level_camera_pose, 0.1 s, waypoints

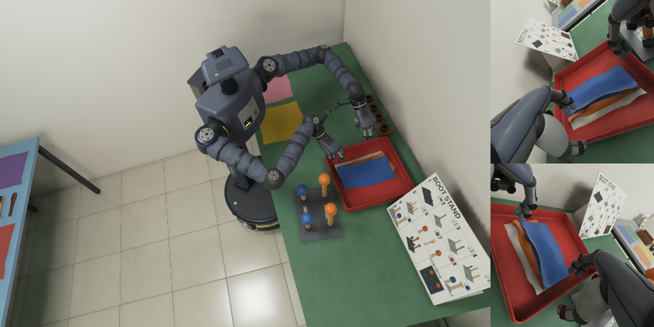R 135 1343 813, 2 100 -3, 74 -3 -68, 55, tips 15 11 124, 23 82 126, 6 82 125, -10 41 66, -21 39 60. L 283 1343 914, 2 100 -3, -36 4 93, 55, tips 14 -12 125, 23 -82 125, 6 -82 125, -10 -40 66, -21 -39 59. Base. Camera 1489, -18 84 51, 98 21 0
R534836453502600497574497432055t500500500i500500500m500500500r500500500l500500500 L571836479502600497464504593055t500500500i500500500m500500500r500500500l500500500 B500500500

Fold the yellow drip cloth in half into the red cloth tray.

R533835454502600496573496432056 L570835479503600496465504593055r500500499 B490500514
